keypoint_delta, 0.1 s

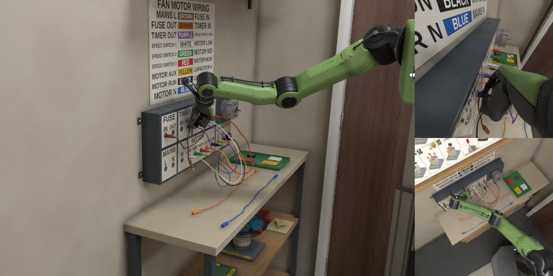R -51 374 1551, -47 88 9, 47 16 87, 0, tips 14 37 106, 19 56 109, 6 45 63, -10 44 56. Base. Camera 647, 1 25 97, 100 -2 0

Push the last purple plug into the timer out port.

R500501500498500496503501504t506520488i504479484m500501500r500500500 B500500500
